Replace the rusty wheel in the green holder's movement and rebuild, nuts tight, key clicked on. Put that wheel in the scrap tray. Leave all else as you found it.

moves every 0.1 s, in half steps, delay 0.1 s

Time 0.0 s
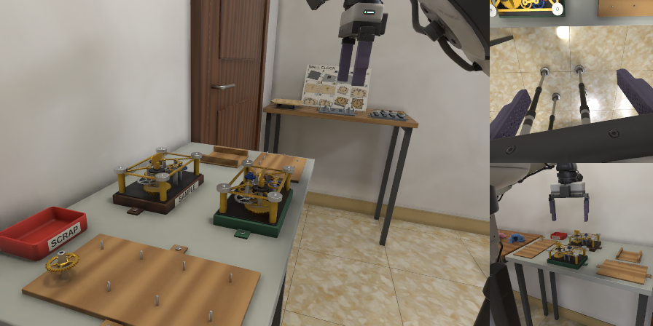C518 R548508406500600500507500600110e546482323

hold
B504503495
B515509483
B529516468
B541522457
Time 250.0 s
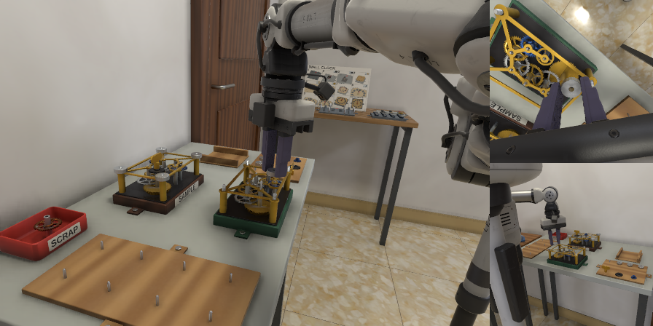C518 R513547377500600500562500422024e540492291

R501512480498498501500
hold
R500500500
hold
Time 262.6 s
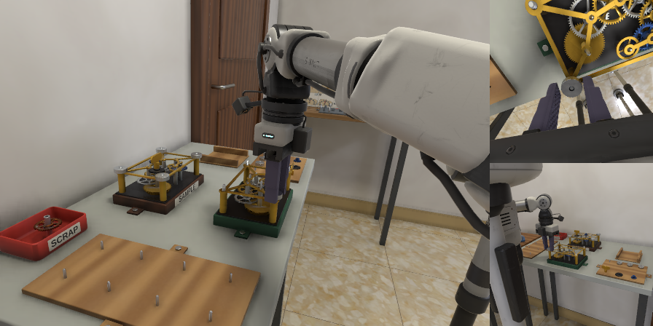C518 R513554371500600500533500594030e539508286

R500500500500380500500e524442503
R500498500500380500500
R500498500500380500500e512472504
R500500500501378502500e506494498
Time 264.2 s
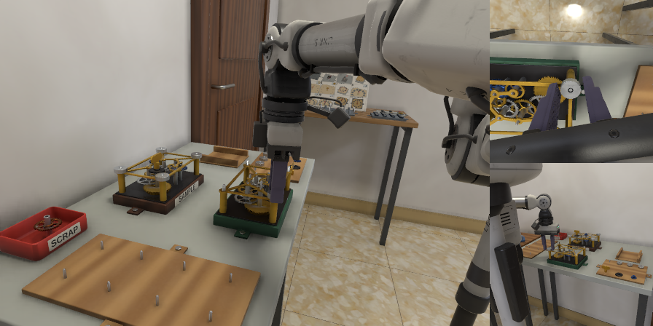C518 R513554371500600500510500400030e544496286

R500500500500380500500e502492503
R500500500500380500500e501496502
R500500500500378500500e508480504
R500500500500388500489
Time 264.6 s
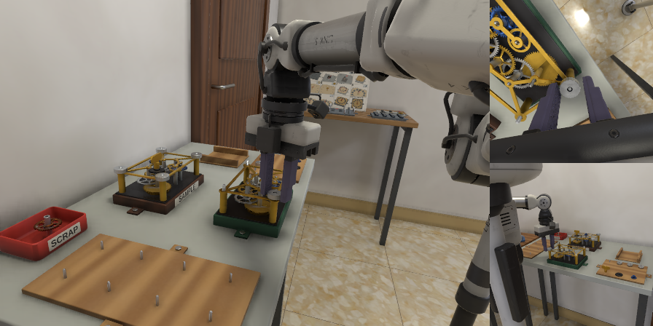C518 R513554371500600500584500445030e545494287

R500500500498430501500
R500500500500474500500
hold
R502500499500500500500
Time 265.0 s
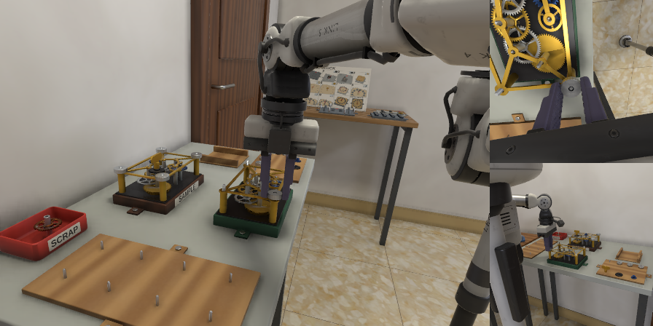C518 R513554371500600500599500486024e547488288

hold
R502500499500510500500
R502500499499550498500
R502500499499596498500e476554490
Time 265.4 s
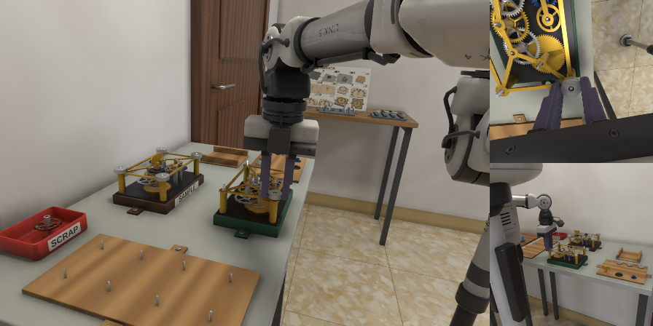C518 R513554371500600500598500479024e547489288

R502500499500618500500
R503500501500622500500
R503500501499622498500
R504500499499624498500e474562498
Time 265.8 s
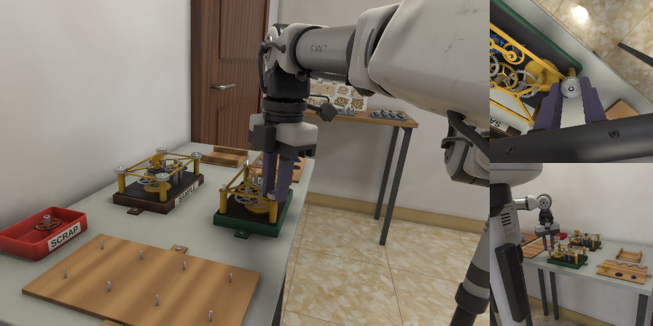C518 R513554371499600500550500413024e542500286

R503500498501624497500
R503500498501624497500e493526497
R503500498499622498500e501494502
R503500498499622498500e502496499
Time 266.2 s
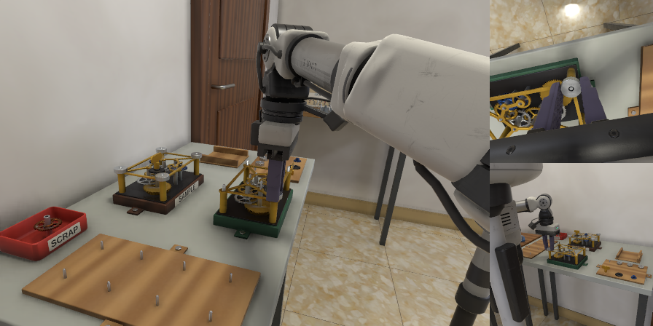C518 R513554371500600500463500407024e538510286

R503500498499624498500e498504501
R503500498499624498500e497504502
R503500498499624498500e502496499
R503500498499622498500e499504498
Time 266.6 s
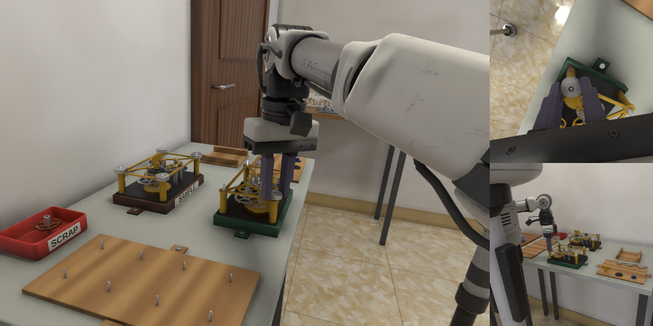C518 R513554371500600500404500471024e538509286

R502500496499622498500e502498499
R502500496499624498500e498504501
R502500496497624499500e498500501
R501500497499624498500e497506499
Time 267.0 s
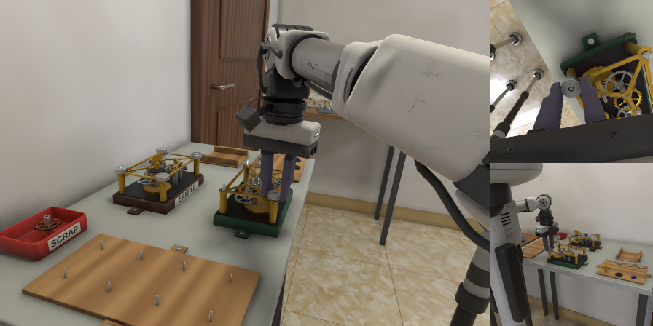C518 R513554371500600500417500556024e538510286

R501500497499622498500e501492502
R501500497500622500500e500504500
R501500497498622501500e502496499
R501500497498624501500e499496503
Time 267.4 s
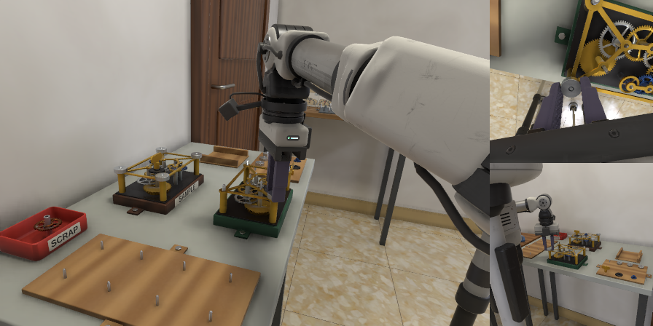C518 R513554371500600500492500600024e538510286

R502500499499624498500e500496500
R502500499499614498510
R502500499500572500507e494516502
R502500499500528500500
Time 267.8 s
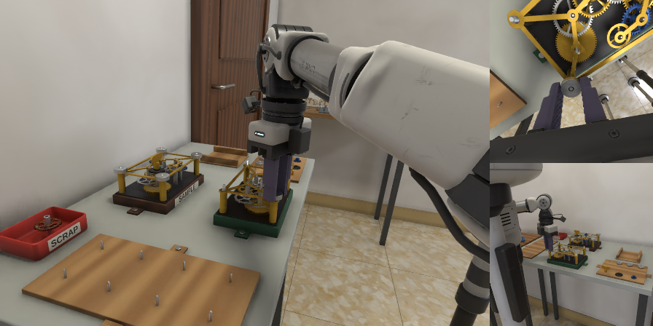C518 R513554371501600500569500573024e538511286

hold
hold
hold
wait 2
R500500500500450500500
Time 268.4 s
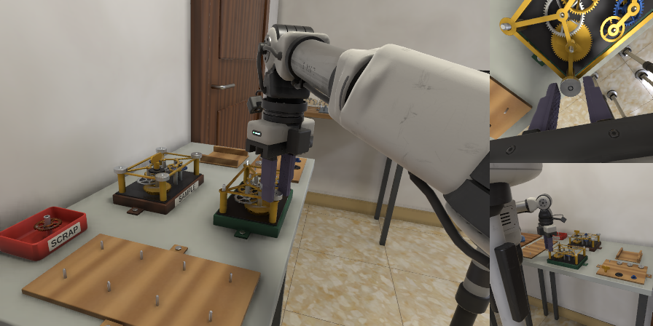C518 R513554371501600500573500569031e538512286

R500500500500400500500
R500500500498380501500
R500500500500380500500e524440503
R500500500500380500500
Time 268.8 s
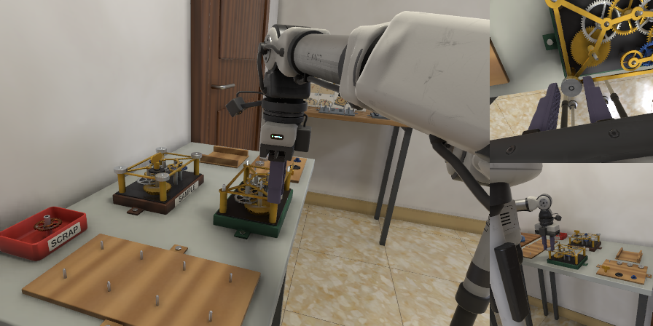C518 R513554371500600499512501599031e540505286

R499498498500380500500
R500500500501380502500e511480502
R500500500501380502500e502502499
R500500500500380500500e500502500
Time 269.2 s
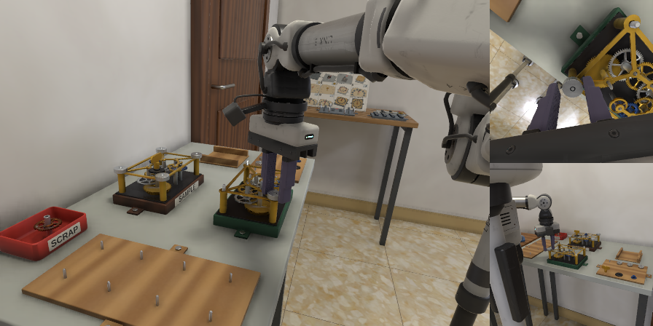C518 R513554371500600500430500571031e544495287

R500500500500378500500e497506499
R500500500500378500500e497506499
R500500500500380500500e501496502
R500500500500380500500e500500500
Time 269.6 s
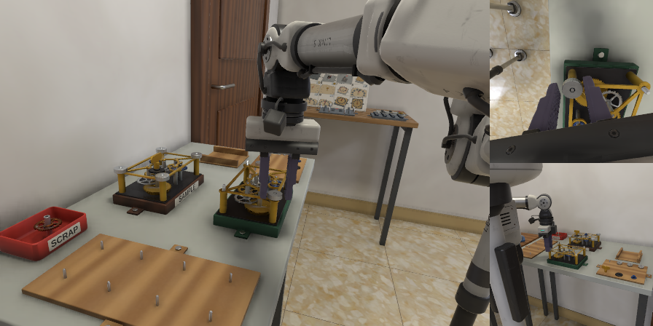C518 R513554371501600500401501490031e544496287

R500500500498380501500e503492501
R500500500498380501500e500498500
R500500500501380502500e499510498
R500500500501380502500e502502499
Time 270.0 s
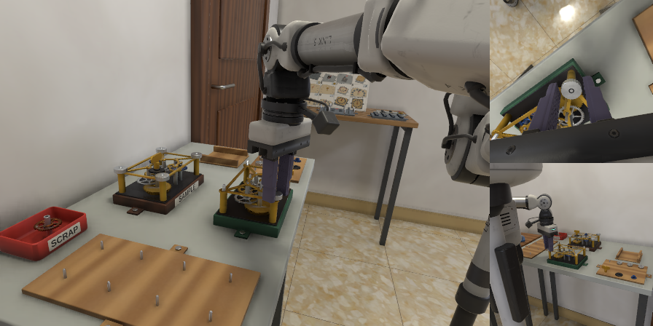C518 R513554371501600499446500416031e544495287

R500500500500378500500e498502501
R500500500500378500500e501494502
R500500500500380500500e500500500
R500500500500380500500e500500500
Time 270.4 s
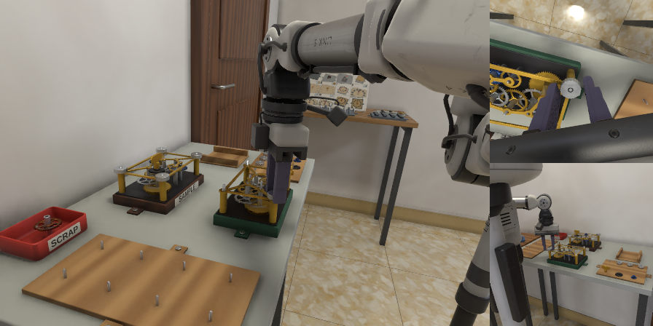C518 R513554371500600500532500405031e544495287

R500500500500380500500e501498502
R500500500498380501500e500498500
R500500500498388501489e502490503
R500500500500428500500
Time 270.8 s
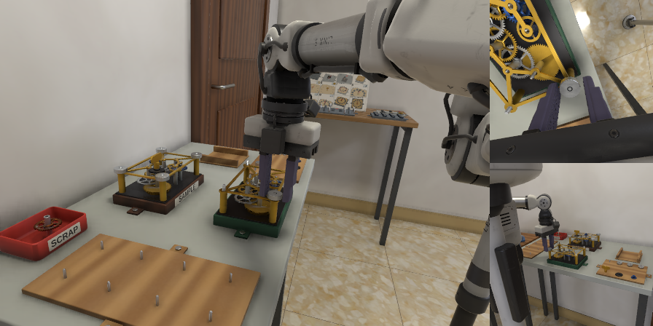C518 R513554371500600500593500465031e545495287

hold
R500500500500496500500
hold
hold
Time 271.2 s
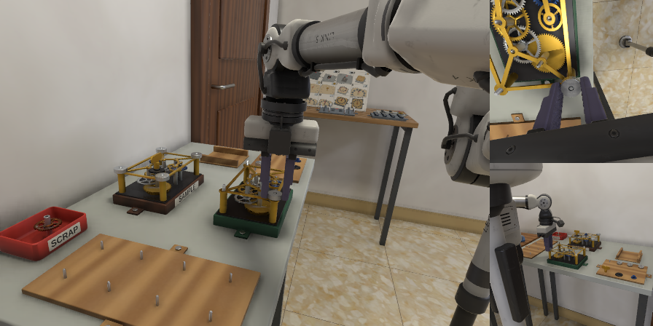C518 R513554371500600500599500486024e545493287

R503500501500510500495
R503500501500552500500e487530495
R503500501499596498500
R503500501499618498500
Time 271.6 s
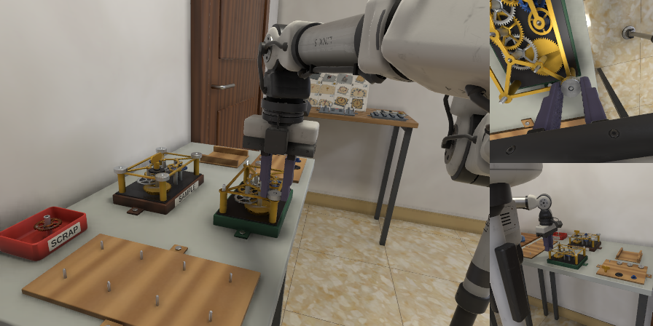C518 R513554371500600500593500462024e544495287

R503500501501622497500e475564495
R503500501501624497500
R504500499501624497500e487536499
R504500499499624498500e494514499
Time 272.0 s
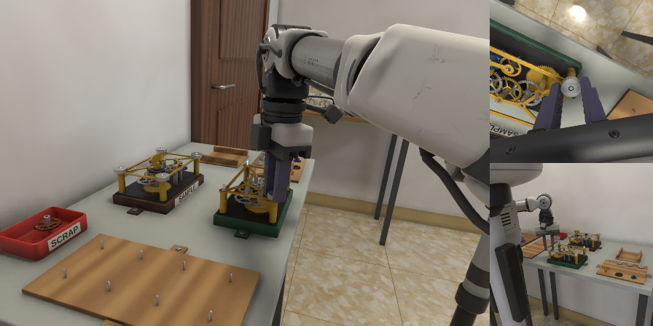C518 R513554371500600500529500404024e539507286

R504500499499624498500e499502498
R503500498499624498500e497508499
R503500498499624498500e498504501
R503500498499624498500e499506498
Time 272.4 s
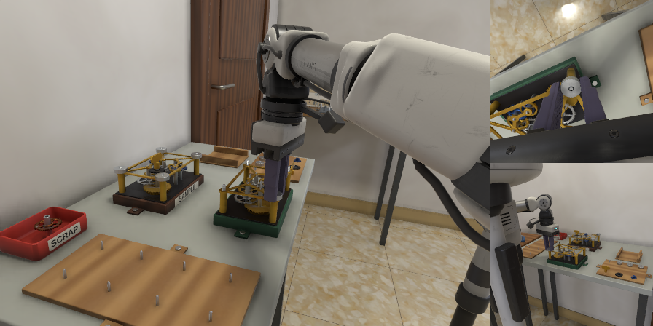C518 R513554371500600500443500418024e538509286

R503500498499622498500e503492501
R503500498499622498500e498502501
R502500496499624498500e502500499
R502500496499624498500e500502500
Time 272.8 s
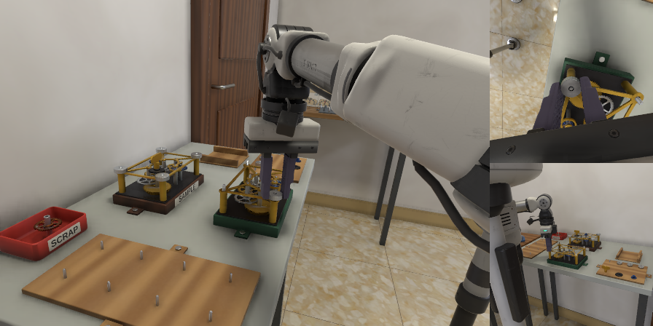C518 R513554371500600500400500492023e538510286

R502500496499624498500e503492501
R502500496499624498500e498502501
R501500497497622499500e498496501
R501500497498622501500e499506498
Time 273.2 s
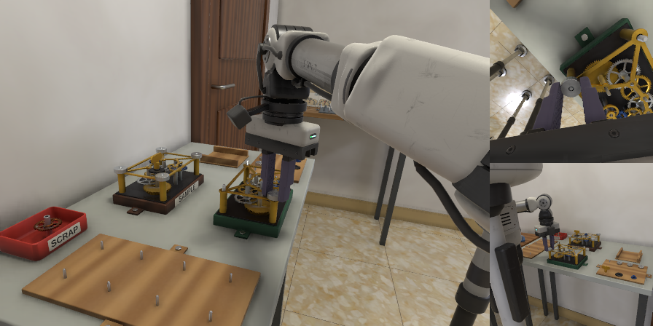C518 R513554371500600500432500573023e538510286

R501500497500624500500e502502499
R501500497499624498500e502496499
R501500497499622498500e500498500
R501500497500622500500e493516504
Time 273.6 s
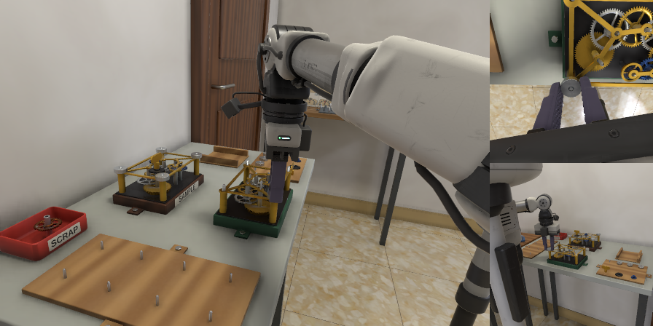C518 R513554371500600500515500599023e538510286

R502500499500614500510
R500500500500572500507
R500500500498528501500
hold
